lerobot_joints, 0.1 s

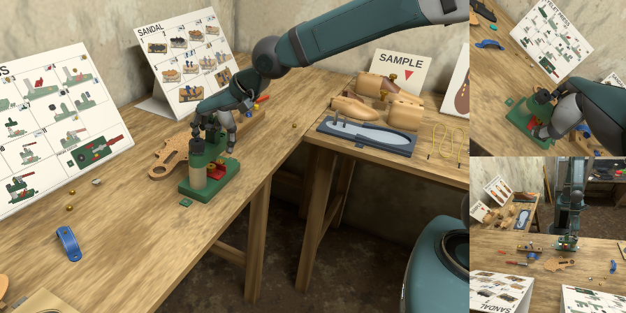R joints -2 10 111 22 0, 594 34 138, 0 0 -100, 100 4 0, 43, tips 15 9 124, 13 91 125, 6 43 74. Torso joints 484. Base. Camera 216 602 554, 41 -73 -55, -86 -51 3
{"j1.pos": -2.0, "j2.pos": 10.0, "j3.pos": 110.7, "j4.pos": 21.9, "j5.pos": -0.2, "grip.pos": 45, "thumb_x.pos": 15.1, "thumb_y.pos": 9.2, "thumb_z.pos": 124.4, "index_x.pos": 13.3, "index_y.pos": 91.1, "index_z.pos": 124.6, "middle_x.pos": 6.0, "middle_y.pos": 43.4, "middle_z.pos": 74.3, "t1.pos": 484.4, "forward.pos": 0.0, "left.pos": 0.0, "turn_left.pos": 0.0}

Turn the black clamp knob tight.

{"j1.pos": -2.8, "j2.pos": 7.9, "j3.pos": 113.4, "j4.pos": 21.8, "j5.pos": -0.2, "grip.pos": 40, "thumb_x.pos": 15.1, "thumb_y.pos": 9.9, "thumb_z.pos": 124.4, "index_x.pos": 15.8, "index_y.pos": 81.9, "index_z.pos": 125.6, "middle_x.pos": 6.0, "middle_y.pos": 43.4, "middle_z.pos": 74.5, "t1.pos": 484.4, "forward.pos": 0.0, "left.pos": 0.0, "turn_left.pos": -0.1}
